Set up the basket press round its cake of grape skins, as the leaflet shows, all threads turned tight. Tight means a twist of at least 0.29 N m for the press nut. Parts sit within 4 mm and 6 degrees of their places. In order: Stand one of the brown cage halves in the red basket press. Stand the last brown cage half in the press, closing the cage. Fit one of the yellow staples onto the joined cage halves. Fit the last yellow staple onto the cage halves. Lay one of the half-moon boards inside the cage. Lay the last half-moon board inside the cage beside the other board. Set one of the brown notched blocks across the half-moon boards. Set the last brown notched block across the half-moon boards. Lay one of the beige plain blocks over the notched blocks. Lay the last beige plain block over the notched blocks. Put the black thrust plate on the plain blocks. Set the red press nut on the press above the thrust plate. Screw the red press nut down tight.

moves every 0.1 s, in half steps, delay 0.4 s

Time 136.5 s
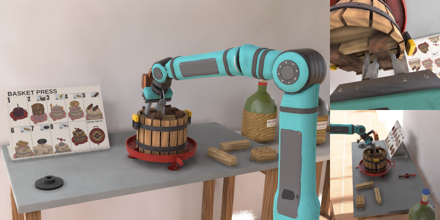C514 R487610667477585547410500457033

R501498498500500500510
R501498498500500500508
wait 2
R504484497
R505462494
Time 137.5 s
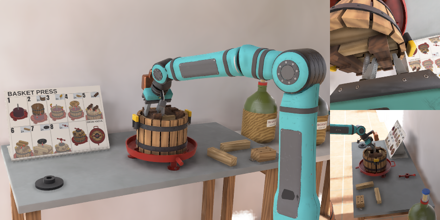C514 R487611666477585547410500456041

R566456452504538500505
R586474463506546500500
R602488479506550500500
R615498495506552502500
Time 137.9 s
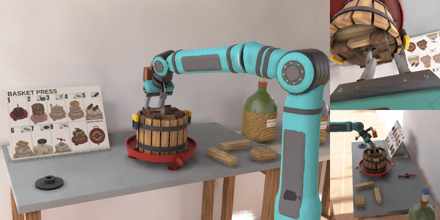C514 R489600662479585549408500462051

R625506508506552501500
R631512518506552501500
R635516525506552498500
R639520533506554498500
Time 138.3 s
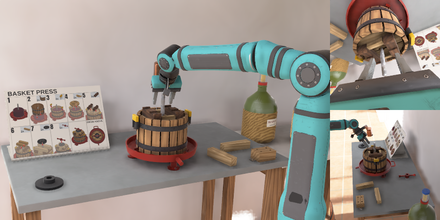C514 R500596657490583554402500481056

R640524538506554497500
R640528542506554497500
R641532547505552497500
R640534551507552496500
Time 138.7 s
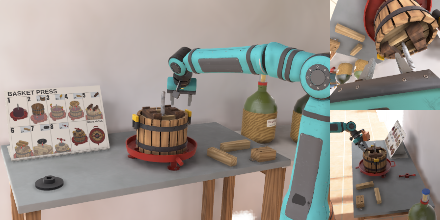C514 R519598659504582558400499509056

R639538553507552495500
R637542557506552495500
R633546561504552495500
R628552567504554495500
